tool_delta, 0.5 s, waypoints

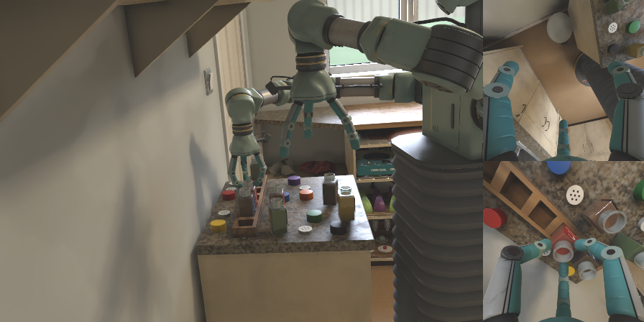R -26 459 1344, 0 100 0, 13 0 -99, 42, tips 0 -29 147, 25 14 147, -25 15 147. L 130 251 945, 0 100 0, -5 0 100, 142, tips 0 82 147, 71 -41 147, -71 -41 147. Base. Camera 568, -3 28 96, 100 10 0

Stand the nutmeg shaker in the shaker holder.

R556529478500499456503t500499500i502501500m499501500 L500500500 B500500500
